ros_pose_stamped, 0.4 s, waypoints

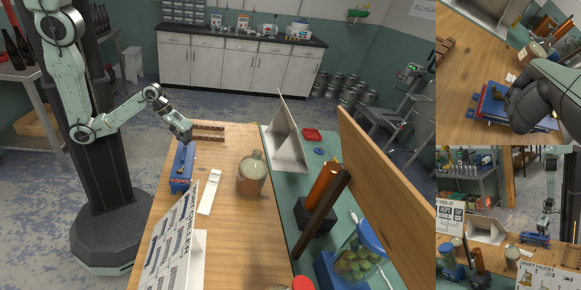R 251 348 120, 0 1 -100, 73 68 1, 0, tips 27 53 97, 21 68 152, 8 52 89, -13 48 80. Base. Camera 1025 3 757, -65 46 -61, 52 85 9
pose: {position: {x: 0.2515, y: 0.3479, z: 0.1204}, orientation: {x: -0.401, y: -0.916, z: -0.003, w: 0.000}}
gripper: {position: 0.0000}
thumb: {thumb_x: 0.0272, thumb_y: 0.0527, thumb_z: 0.0966}
index: {index_x: 0.0213, index_y: 0.0685, index_z: 0.1518}
middle: {middle_x: 0.0078, middle_y: 0.0524, middle_z: 0.0893}
ring: {ring_x: -0.0134, ring_y: 0.0480, ring_z: 0.0799}
base: {forward: 0.0000, left: 0.0000, turn_left: 0.000}

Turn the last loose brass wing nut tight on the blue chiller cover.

pose: {position: {x: 0.2538, y: 0.3492, z: 0.1191}, orientation: {x: -0.400, y: -0.916, z: 0.001, w: 0.001}}
thumb: {thumb_x: 0.0278, thumb_y: 0.0536, thumb_z: 0.0969}
index: {index_x: 0.0235, index_y: 0.0553, index_z: 0.1485}
middle: {middle_x: 0.0078, middle_y: 0.0524, middle_z: 0.0892}
ring: {ring_x: -0.0136, ring_y: 0.0483, ring_z: 0.0803}
base: {forward: -0.0002, left: 0.0000, turn_left: 0.000}
